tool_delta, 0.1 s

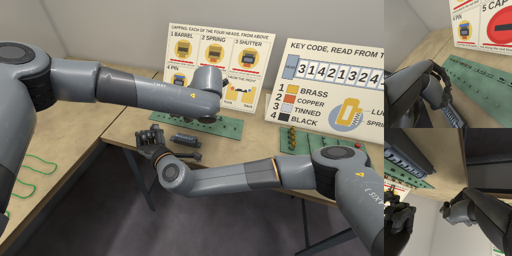R -142 404 415, -29 -46 84, -59 78 22, 0, tips 38 63 102, 25 42 64, 6 40 65, -13 37 59. L -28 440 470, 1 100 0, 76 -1 -65, 0, tips 17 -39 107, 24 -50 109, 6 -44 66, -13 -42 59. Base. Head 6 46. Camera 1322, 0 72 69, 100 0 0

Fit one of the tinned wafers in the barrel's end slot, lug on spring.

R500500500t499501499i500500499m500500500r500500500 L475509500500499468500t501497498i500503498m500500500r500501501 B500500500
